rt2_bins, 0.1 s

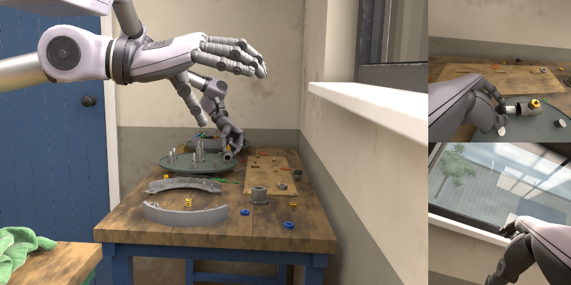R 381 -256 310, 70 26 -67, 71 -17 68, 96, tips 15 -12 123, 26 105 124, 5 106 125, -16 106 122, -40 102 103. L 329 516 56, -13 -64 -75, -94 -15 29, 8, tips 16 -31 124, 22 -63 126, 5 -45 63, -12 -43 56, -28 -41 51. Base. Camera 423 -826 346, -11 98 -19, 99 11 0

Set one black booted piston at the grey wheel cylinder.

0 128 128 128 128 128 128 0 128 128 128 128 128 128 128 128 128 128 128 128 128 128 128 127 126 129 130 128 127 255 128 128 128 128 128 128 128 128 128 128 128 128 128 128 128 128 128 128
